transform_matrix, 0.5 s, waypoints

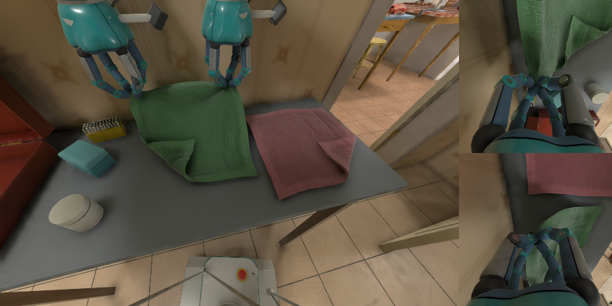R 479 19 925, 5 2 -100, -86 50 -3, 1, tips 0 -3 120, 13 0 119, 0 11 118, -12 0 120. L 433 205 926, 5 2 -100, -50 -86 -4, 2, tips 0 15 121, 13 0 120, 0 0 120, -13 0 120. Base. Head 2 50. Camera 154 2 1076, 64 2 -77, 3 -100 0
right matrix: -0.503 -0.863 0.046 0.479 -0.863 0.504 0.022 0.019 -0.042 -0.029 -0.999 0.925; gripper: 0.001; thumb: 0.000 -0.003 0.120; index: 0.013 0.000 0.119; middle: 0.000 0.011 0.118; ring: -0.012 0.000 0.120
left matrix: 0.863 -0.504 0.046 0.433 -0.505 -0.863 0.015 0.205 0.032 -0.036 -0.999 0.926; gripper: 0.002; thumb: 0.000 0.015 0.121; index: 0.013 0.000 0.120; middle: 0.000 0.000 0.120; ring: -0.013 0.000 0.120
base: 0.000 0.000 0.000
head: 0.034 0.874

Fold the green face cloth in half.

right matrix: -0.496 -0.865 0.078 0.480 -0.866 0.499 0.026 0.020 -0.062 -0.054 -0.997 1.017; gripper: 0.000; thumb: 0.000 0.017 0.105; index: -0.012 0.000 0.101; middle: 0.000 -0.010 0.103; ring: 0.017 0.000 0.098
left matrix: 0.865 -0.497 0.072 0.433 -0.500 -0.866 0.022 0.204 0.051 -0.055 -0.997 1.019; gripper: 0.000; thumb: 0.000 -0.006 0.107; index: -0.014 0.000 0.100; middle: 0.000 0.028 0.093; ring: 0.014 0.000 0.100
